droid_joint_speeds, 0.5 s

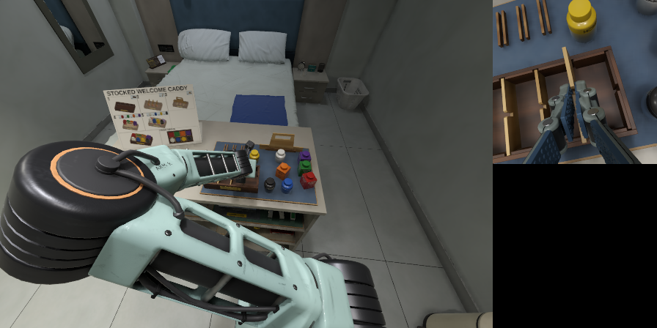R joints -91 52 -64 133 -61 -22 -66, 466 208 874, 57 1 -82, 2 -100 0, 4. Torso joints 347. Base. Camera -3 144 1479, 64 8 -76, 12 -99 0

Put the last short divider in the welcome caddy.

[0.01, 0.10, 0.02, -0.01, 0.11, -0.06, -0.04, 1.00, 0.000, 0.000, 0.000, 0.000]
